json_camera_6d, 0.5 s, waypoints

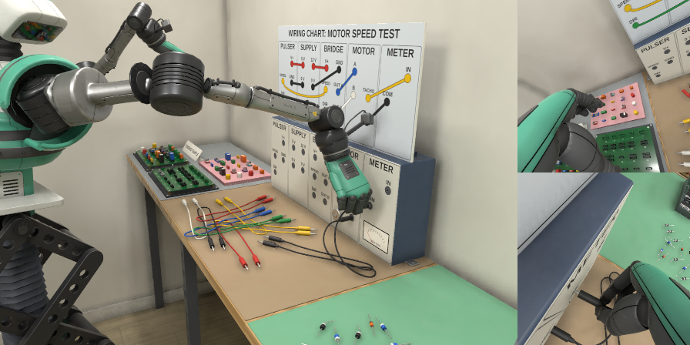R 217 85 1009, 6 74 67, 47 57 -68, 0, tips 15 43 122, 17 50 124, 6 43 68, -10 40 60, -21 40 55. L -239 -262 1322, 2 95 31, -70 23 -67, 96, tips 15 12 123, 21 -106 124, 4 -106 125, -13 -107 122, -28 -104 102. Base. Camera 510, -1 -95 -31
{"right": {"position": [0.217, 0.085, 1.009], "rotation": [0.883, -0.349, 0.313, 0.465, 0.572, -0.676], "gripper": 0.000, "thumb": [0.015, 0.043, 0.122], "index": [0.017, 0.050, 0.124], "middle": [0.006, 0.043, 0.068], "ring": [-0.010, 0.040, 0.060], "little": [-0.021, 0.040, 0.055]}, "left": {"position": [-0.239, -0.262, 1.322], "rotation": [0.710, 0.207, -0.673, -0.704, 0.230, -0.672], "gripper": 0.096, "thumb": [0.015, 0.012, 0.123], "index": [0.021, -0.106, 0.124], "middle": [0.004, -0.106, 0.125], "ring": [-0.013, -0.107, 0.122], "little": [-0.028, -0.104, 0.102]}, "base": [0.000, 0.000, 0.000]}

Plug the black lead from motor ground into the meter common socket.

{"right": {"position": [0.231, 0.075, 1.016], "rotation": [0.882, -0.356, 0.310, 0.467, 0.572, -0.674], "gripper": 0.000, "thumb": [0.019, 0.064, 0.112], "index": [0.022, 0.029, 0.112], "middle": [0.006, 0.044, 0.063], "ring": [-0.010, 0.041, 0.057], "little": [-0.021, 0.042, 0.051]}, "left": {"position": [-0.239, -0.262, 1.322], "rotation": [0.710, 0.210, -0.672, -0.704, 0.227, -0.673], "gripper": 0.096, "thumb": [0.015, 0.012, 0.123], "index": [0.021, -0.106, 0.124], "middle": [0.004, -0.106, 0.125], "ring": [-0.013, -0.107, 0.122], "little": [-0.028, -0.104, 0.102]}, "base": [0.000, 0.000, -0.001]}
